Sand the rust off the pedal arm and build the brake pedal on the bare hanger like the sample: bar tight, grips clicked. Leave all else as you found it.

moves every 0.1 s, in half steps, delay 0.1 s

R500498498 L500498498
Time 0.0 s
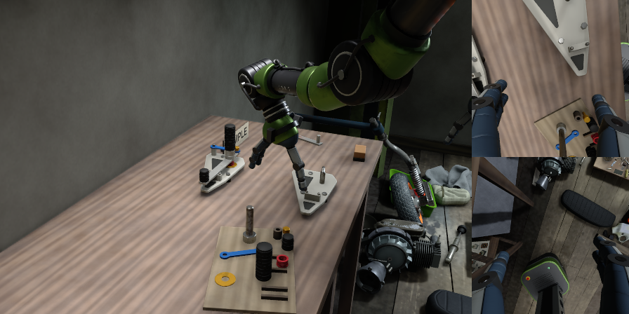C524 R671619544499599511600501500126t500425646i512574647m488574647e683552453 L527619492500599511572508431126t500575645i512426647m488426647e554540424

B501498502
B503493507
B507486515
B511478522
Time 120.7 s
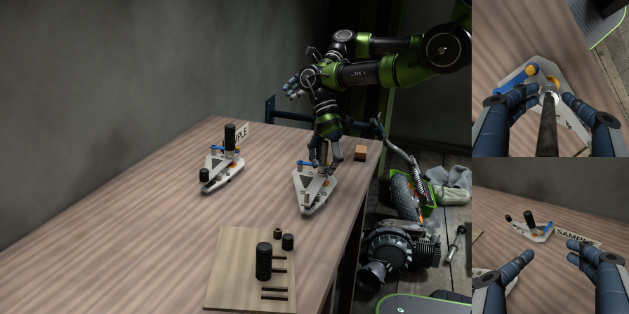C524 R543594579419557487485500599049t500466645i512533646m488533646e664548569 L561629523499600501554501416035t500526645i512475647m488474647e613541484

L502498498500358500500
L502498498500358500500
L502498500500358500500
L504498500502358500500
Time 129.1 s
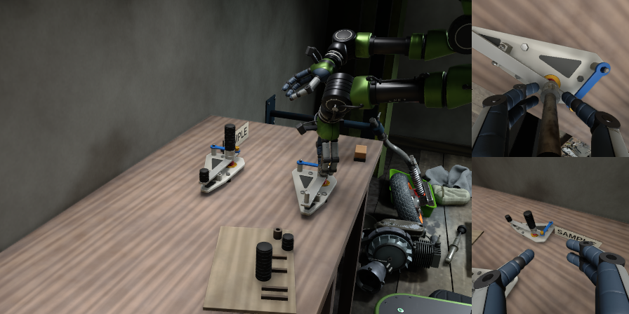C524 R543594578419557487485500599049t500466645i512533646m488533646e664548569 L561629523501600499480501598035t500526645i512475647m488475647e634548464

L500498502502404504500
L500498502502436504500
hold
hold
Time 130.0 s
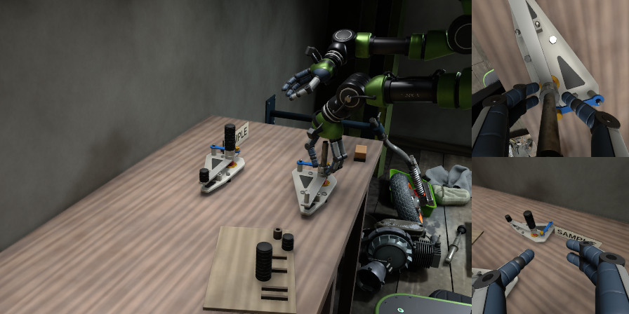C524 R543595578419557487485500599049t500466645i512533646m488533646e664548569 L561629523499600500433500574033t500526645i512475647m488475647e640548461

L502500498498572498500t500495500i500506500m500505500
L502500500500602500500t500500499i500506500m500505500
L504500500500620500500i500506500m500505500
L504498500502628500500i500500499m500505500
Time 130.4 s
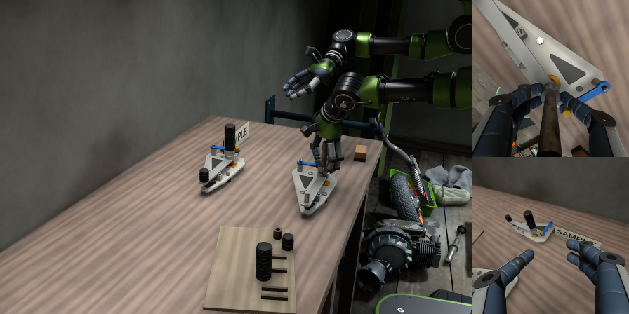C524 R543595578419557487485500599049t500466645i512533646m488533646e664548569 L561629523500600499465501593024t500522646i512481647m488481647e637548462

L500498500502632500500m500505500
L500498502502632500500t500496500i500507498m500504499
L500498502500632498500t500485495i500517495m500512495
L498498502500632498500t500474488i500526490m500520490
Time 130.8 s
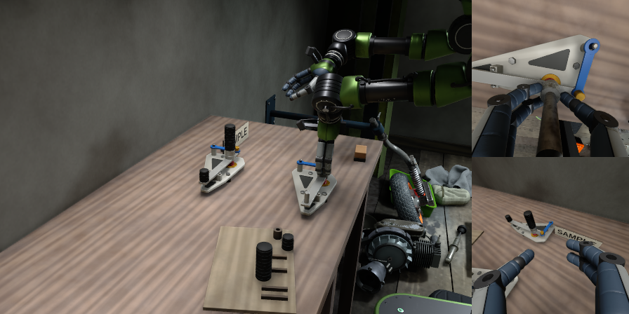C524 R543594578419557487485500599049t500466645i512533646m488533646e664548569 L562630522499600500551501586022t500521645i512480647m488485647e624547469

L500498502500632498500t500473486i500529487m500523488
L500496502500634500500i500529487
L500496504498634500500m500523489
L502496504498634500500
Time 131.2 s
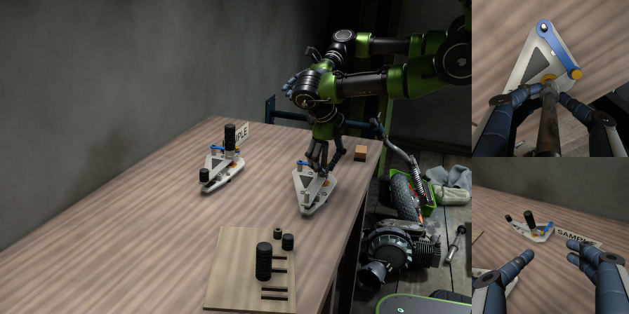C524 R543595578419557487485500599049t500466645i512533646m488533646e664548569 L561630522499600501598501522018t500519644i512481647m488486646e613543477

L502496504498632500500
L504496504498632500500
L504496504498632500500
L506496504498634500500
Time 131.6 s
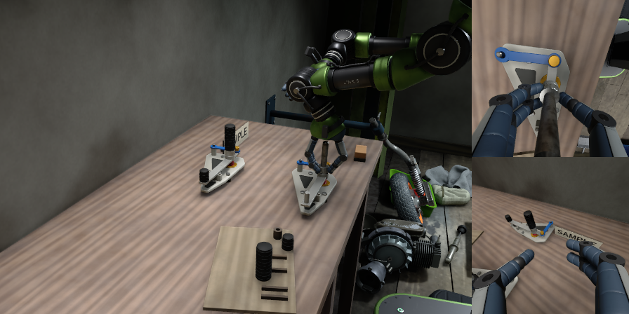C524 R543595578419558487485500599049t500466645i512533646m488533646e664548569 L560630522499600501583501445018t500519644i512481647m488486646e611541483

L506496504498634500500
L508496502498634500500
L508496502498634502500
L508496500498634502500
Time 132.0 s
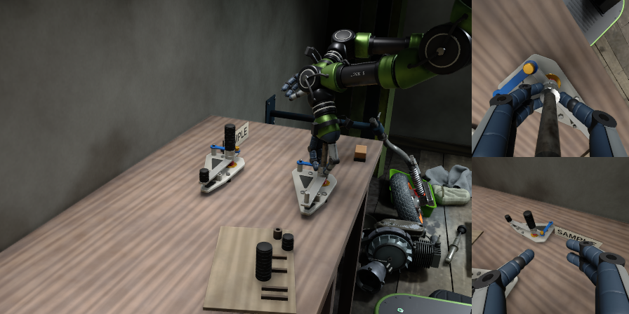C524 R543595578419558487485500599049t500466645i512533646m488533646e664548569 L560630522500600501527501404018t500519644i512482647m488486646e615542484

L508496500498634502500
L508496498498634502500
L508496498498634504500
L508496496498636504500t500472486i500526488m500521489
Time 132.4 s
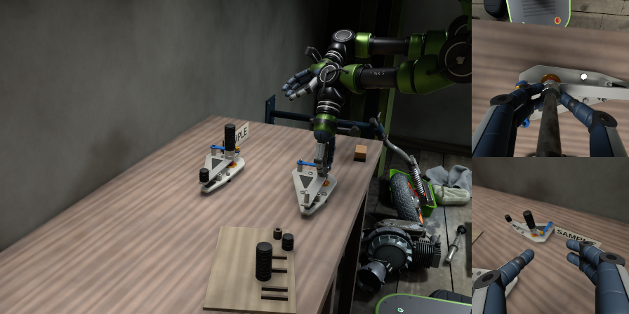C524 R543595579419557487485500599049t500466645i512533646m488533646e664548569 L560630523502600501449502414018t500520644i512482647m488487646e624546477

L506496496500634504500
L506496494500634502500
L504496494500632504500
L504496494500622504500
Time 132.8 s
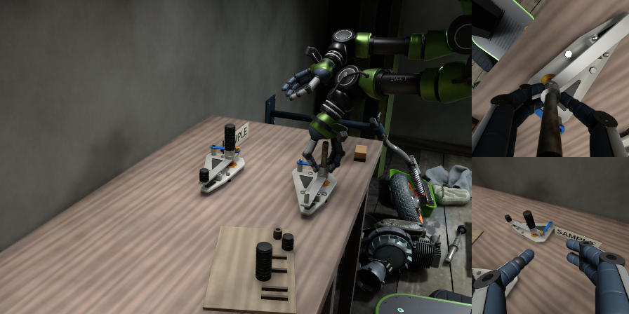C524 R543595579419557487485500599049t500466645i512533646m488533646e664548569 L561630523502600500402502479018t500520644i512483647m488488646e634548467

L504496494502606504500
L500496494502574504500
Lm500520490
hold
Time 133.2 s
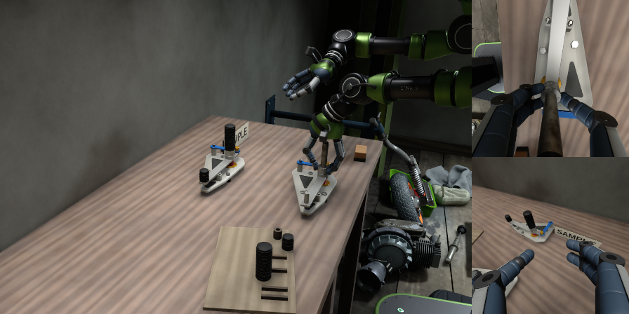C524 R543595579419557487485500599049t500466645i512533646m488533646e664548569 L561630523501600499411501546018t500520644i512483647m488488646e639548461

hold
hold
L500500498500500500500
hold
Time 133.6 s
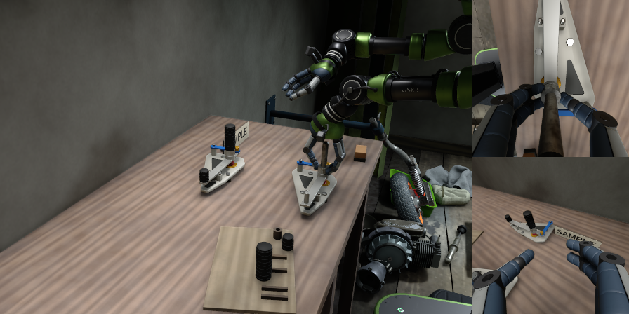C524 R543595579419557487485500599049t500466645i512533646m488533646e664548569 L561630523501600499412501548018t500520644i512483647m488488646e639548461

hold
hold
L502498498500500500500
hold
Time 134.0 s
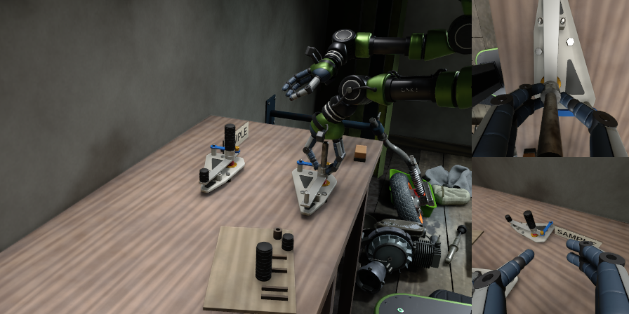C524 R543595578419557487485500599049t500466645i512533646m488533646e664548569 L561630523501600499412501548018t500520644i512483647m488488646e639548461

hold
hold
hold
L502498498500500500500
hold
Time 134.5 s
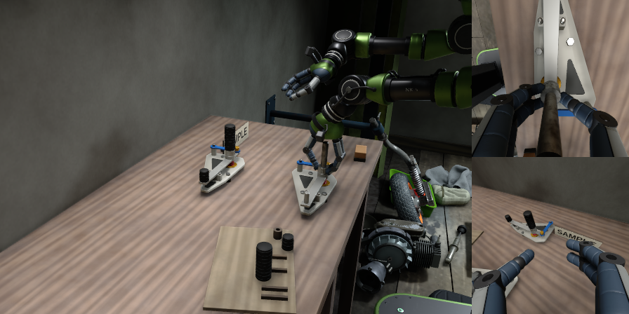C524 R543595578419557487485500599049t500466645i512533646m488533646e664548569 L561630523501600499413502549018t500520644i512483647m488488646e639548462

hold
hold
L502498496502468504500t500481492i500518493m500513494
L500496494502438504500t500495499i500504499m500503499
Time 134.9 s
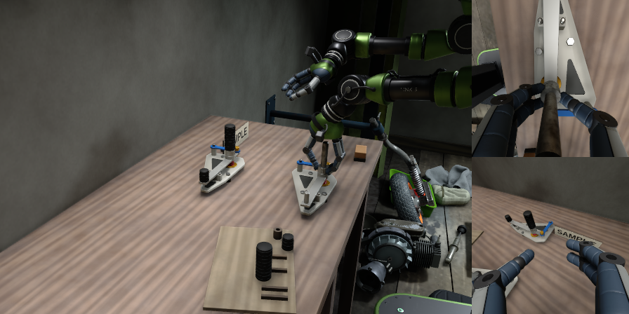C524 R543595579419557487485500599049t500466645i512533646m488533646e664548569 L561630523502600499412502548018t500520644i512483647m488488646e638548462

L498496494500408504500t500501500i500499500m500499500
L498496494500390504500t500502500i500497500m500497500
L498496494500374504500t500502500i500496500m500496500
L498498494500364504500t500502500i500495500m500496500
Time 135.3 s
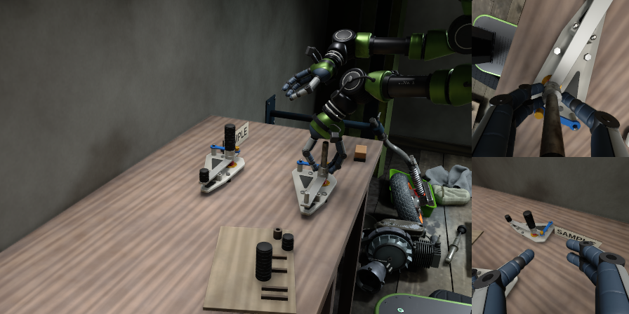C524 R543595579419557487485500599049t500466645i512533646m488533646e664548569 L561630523501600500400501494024t500524645i512481647m488485646e636548464

L498498496498360502500
L500496498498358500500t500501499m500499499
L500496500498358500500t500498499
L500496500498358500500t500497500m500501499
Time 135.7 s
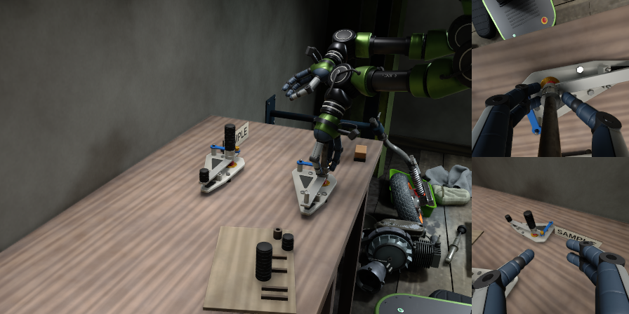C524 R543594578419557487485500599049t500466645i512533646m488533646e664548569 L561630522500600501440501420030t500526644i512477647m488480646e628547474

L500496500498358500500t500497500
L502498498498358500500
L502498498500358498500m500502500
L502498496500358498500
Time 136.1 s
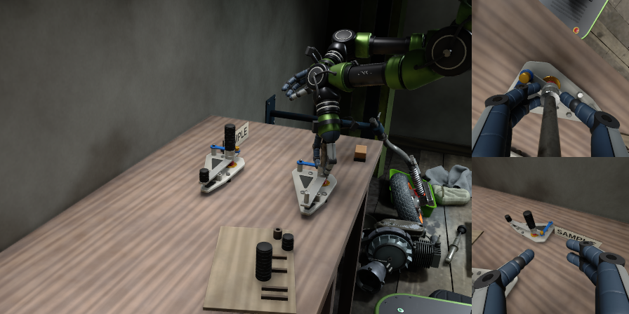C524 R543595579419557487485500599049t500466645i512533646m488533646e664548569 L561630523499600500523500403027t500523644i512477647m488480646e617543483

L502496498500358498500m500503500
L502498498500358498500m500504499
L502498498500356500500
L502498498502356500500m500506499
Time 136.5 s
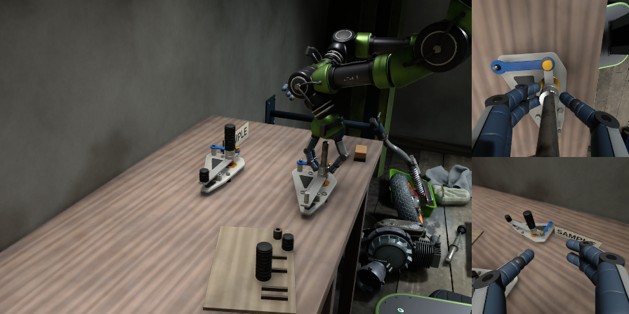C524 R543595579419557487485500599049t500466645i512533646m488533646e664548569 L561630523500600500590500455028t500523644i512477647m488479647e610541484

L504498498502356500500m500505499
L504500500502358500500m500505499
L504500500502358500500
L502500502502356502500m500506498
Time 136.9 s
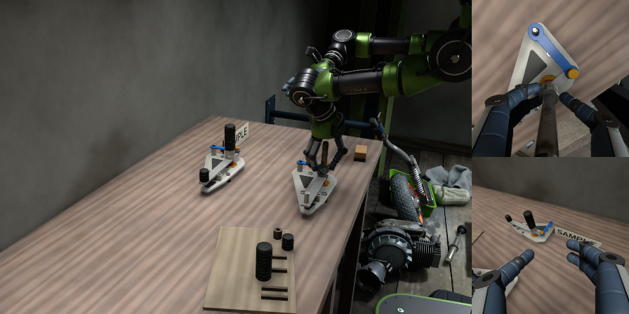C524 R543595578419557487485500599049t500466645i512533646m488533646e664548569 L561630523500600499587501550027t500523644i512477647m488481646e617545474

L502498502502356502500
L500498502502356502500
L500498502502358504500
L498498502502362504500
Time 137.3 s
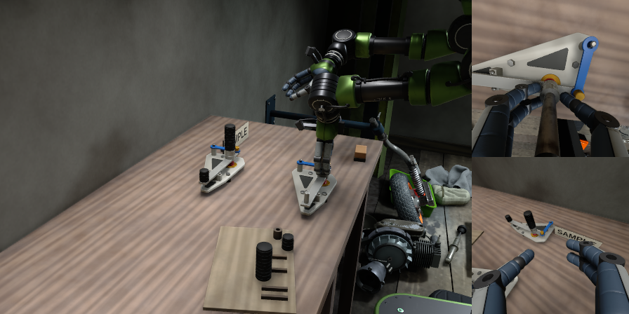C524 R543594578419557487485500599049t500466645i512533646m488533646e664548569 L561630523501600498527501596026t500523644i512477647m488483646e627547468

L498498502502370504500
L498496500504384504500m500501499
L500496502504398504500t500499500
L500496502502428504500
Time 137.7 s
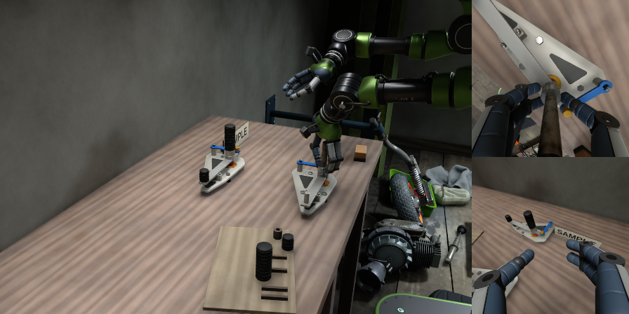C524 R543594578419557487485500599049t500466645i512533646m488533646e664548569 L561630523501600499452501588026t500523644i512477647m488484645e637548462

Lm500501500
Lm500501500
hold
hold
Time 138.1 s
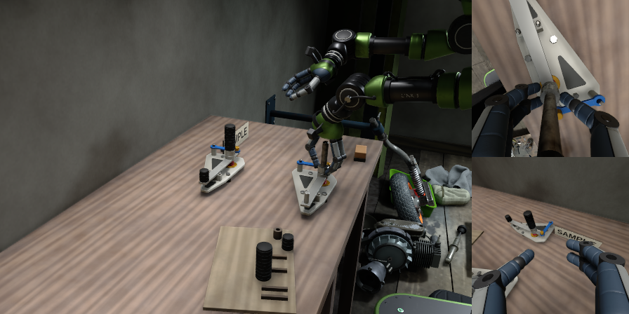C524 R543594578419557487485500599049t500466645i512533646m488533646e664548569 L561629523500600500433500574026t500522644i512477647m488482646e639548461

L502500500500504500500t500500501i500504499m500499500
L502500498500512500500t500498502i500506500m500498501
L502500498500536500500t500498501
L502500498500564500500t500496501i500502500
L502500500500590500500t500494498i500505498m500504499
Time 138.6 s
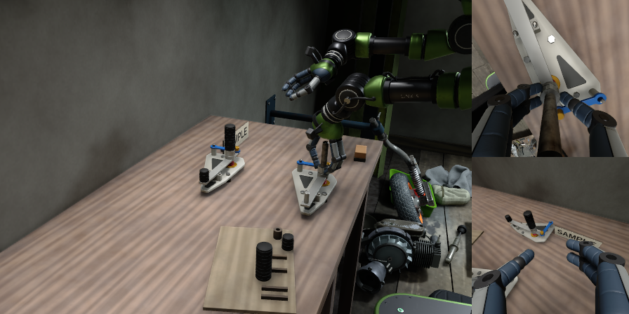C524 R543594578419557487485500599049t500466645i512533646m488533646e664548569 L561629523500600499439500579025t500522646i512480647m488481646e639548461

L504500500500606500500t500484493i500512495m500512496
L504498500502614500500t500475488i500519492m500519493
L504498500502616500500t500474487i500521491m500519492
L504496498502616498500t500473486i500523490m500520491
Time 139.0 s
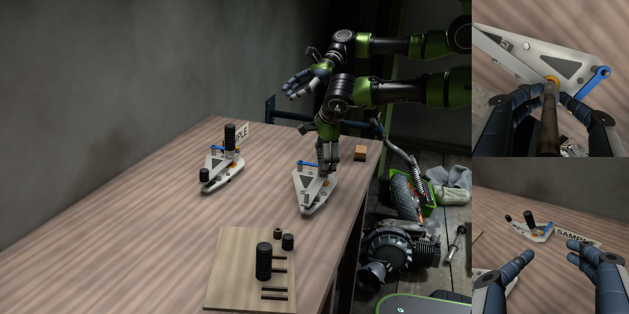C524 R543595578419557487485500599049t500466645i512533646m488533646e664548569 L561630523499600499503501600019t500519644i512482646m488484646e631548465

L504496498500616498500
L502496498500616498500
L502496498500616500500i500524490
L502496498500616500500t500479490i500520492m500516493
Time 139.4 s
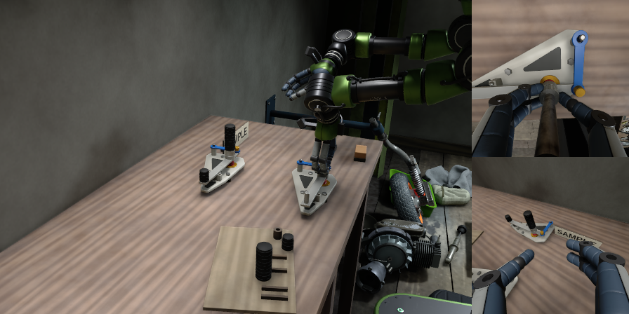C524 R543595578419557487485500599049t500466645i512533646m488533646e664548569 L561630523499600500561501579018t500518644i512482646m488484645e623547470

L504496500500614498500t500483493i500517494m500514495
L504496500500606498500t500480491i500519493m500516494
L504496500500594498500t500477489i500522491m500519492
L504496500500586500500t500474487i500524489m500521490
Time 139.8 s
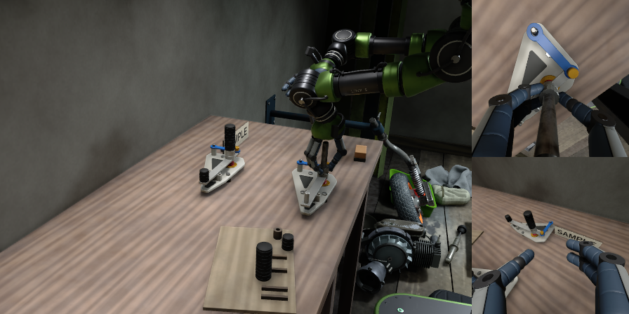C524 R543595578419557487485500599049t500466645i512533646m488533646e664548569 L561630522499600500598501521019t500518644i512482646m488483646e614543477

L504496500498584500500
L504496500498584500500
L504496500498584500500
L504496500500584500500
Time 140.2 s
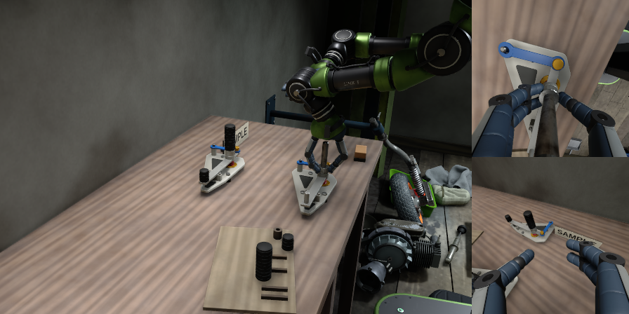C524 R543595578419557487485500599049t500466645i512533646m488533646e664548569 L561630522500600500595500469018t500518644i512482646m488483645e610541481

L504496500500584500500
L504496500500584500500
L504496500498584500500
L504496500498584500500
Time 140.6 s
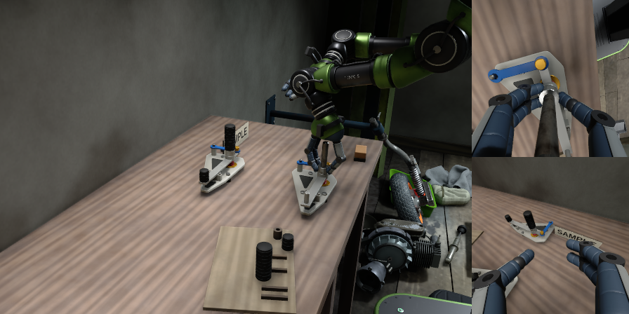C524 R543595578419557487485500599049t500466645i512533646m488533646e664548569 L561630522500600501567500426018t500518644i512482646m488483645e611541484

L504496500498584500500
L504496500500584500500
L506496500500584500500
L506496500500584502500
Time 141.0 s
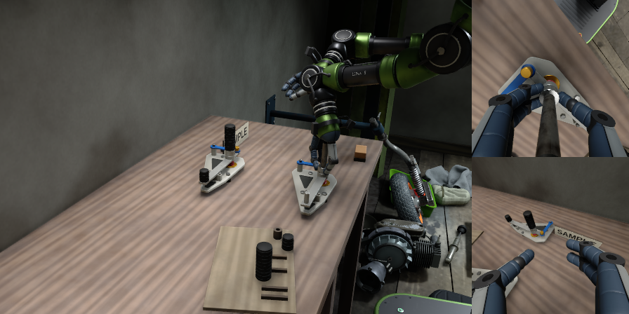C524 R543595578419557487485500599049t500466645i512533646m488533646e664548569 L560630522501600500516500401018t500518644i512482646m488484645e616543483

L506496500500584502500
L506496500500584502500
L506496500500584502500
L506496500500584502500
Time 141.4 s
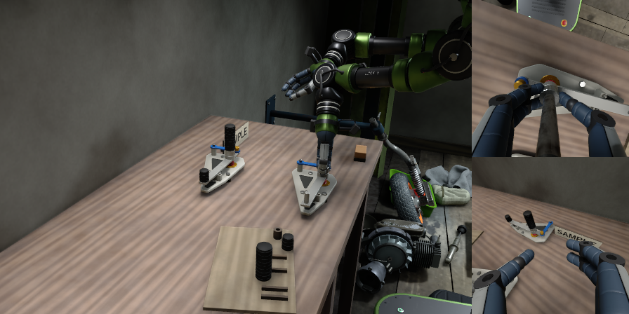C524 R543595578419557487485500599049t500466645i512533646m488533646e664548569 L560630522501600500466500406018t500518644i512482646m488484645e623545479

L506496500500584500500
L506496498500584500500
L506496498502584502500
L506496498502584502500
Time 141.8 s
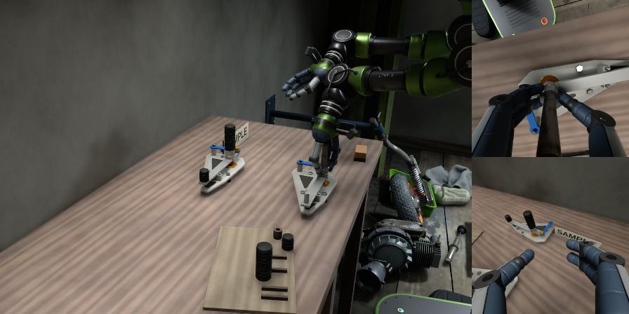C524 R543595579419557487485500599049t500466645i512533646m488533646e664548569 L560630523501600499424500435018t500519644i512483646m488484645e629547472

L506494498502584502500
L504494498502584502500
L504496498502584502500
L504496498502584502500
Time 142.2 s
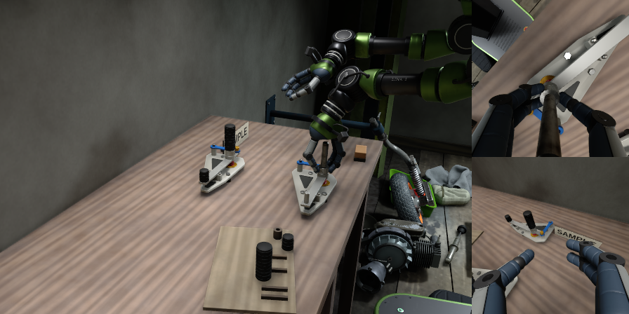C524 R543595579419557487485500599049t500466645i512533646m488533646e664548569 L560630523501600499403500474018t500519644i512483646m488484645e634548467

L504494498502584502500
L504494498502584500500
L504496498502580500500
L504494498502556502500
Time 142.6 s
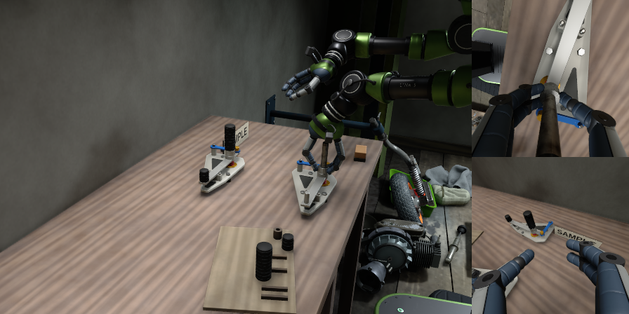C524 R543595579419557487485500599049t500466645i512533646m488533646e664548569 L561630523501600499405501532018t500519644i512483646m488484645e638548462

hold
hold
hold
hold
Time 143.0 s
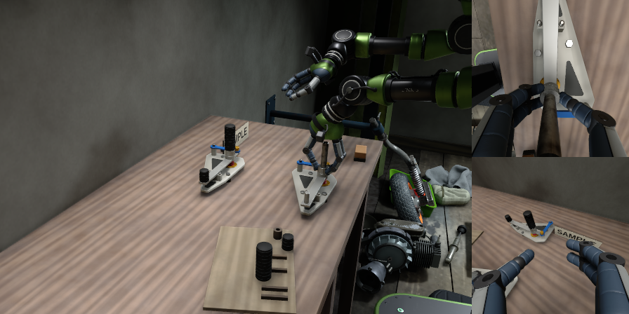C524 R543595579419557487485500599049t500466645i512533646m488533646e664548569 L561630523500600499412500548018t500519644i512483646m488484645e639548461

L502498498500500500500
hold
hold
hold
L502496496504466500500t500484493i500514495m500513495
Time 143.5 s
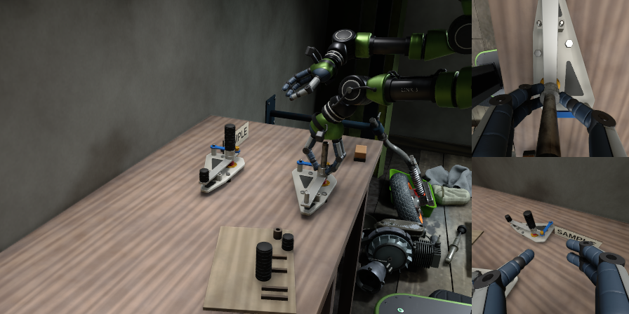C524 R543595579419557487485500599049t500466645i512533646m488533646e664548569 L561630523500600498413501548018t500519644i512483646m488484645e639548462

L504496496504430500500t500497499i500503499m500502499
L504496496502396502500t500501500i500499500m500499500
L502496496500376502500t500501500i500497500m500497500
L500496496500366502500t500502500i500495500m500496500
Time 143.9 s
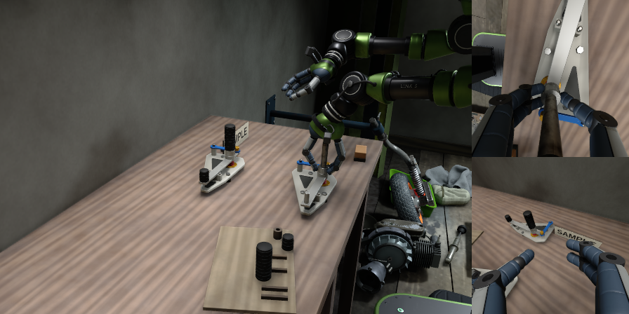C524 R543595579419557487485500599049t500466645i512533646m488533646e664548569 L561630523501600499401501517022t500522645i512483646m488484645e637548463

L500496498500364502500
L500496498500366502500m500498500
L500496498498366502500
L500498498498366502500t500499500i500498500m500498500
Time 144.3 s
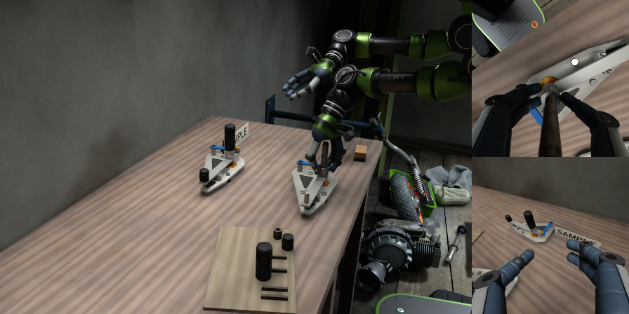C524 R543594578419557487485500599049t500466645i512533646m488533646e664548569 L561630522501600500420501439028t500524645i512478646m488480645e630547472

L502498498498366500500t500501500m500497500
L502498498500368498500
L502498498500368498500m500498501
L502498498500368498500i500499500m500498501
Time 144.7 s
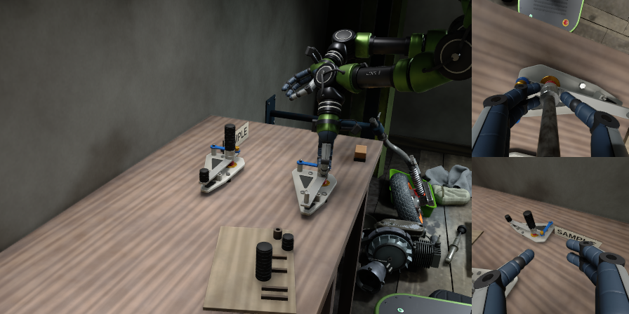C524 R543595579419557487485500599049t500466645i512533646m488533646e664548569 L561630522500600500501500400031t500525645i512477646m488477645e617543483

L502496498500366500500t500501501i500499501
L502496498500366500500
L502498498500368498500
L502498498500376498500
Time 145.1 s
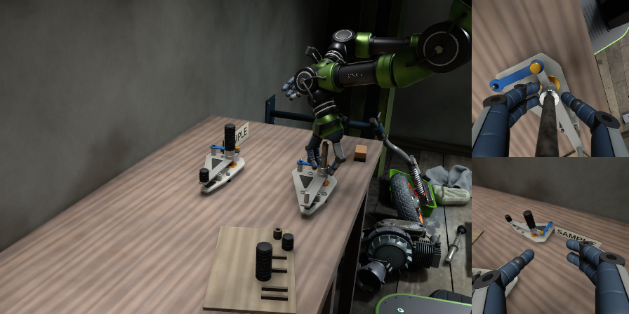C524 R543595579419557487485500599049t500466645i512533646m488533646e664548569 L561630522499600500574501433033t500526646i512475647m488476646e611541483

L502498500500392498500
L504498498500428500500
L504498498500464500500m500499501
hold
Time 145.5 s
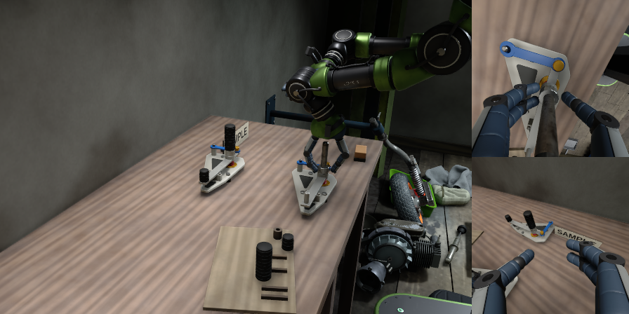C524 R543595578419557487485500599049t500466645i512533646m488533646e664548569 L561630523500600500599500486033t500526646i512475647m488476646e611542480

Lm500499500
hold
hold
hold
L500500498500506500500t500495500i500506500m500505500
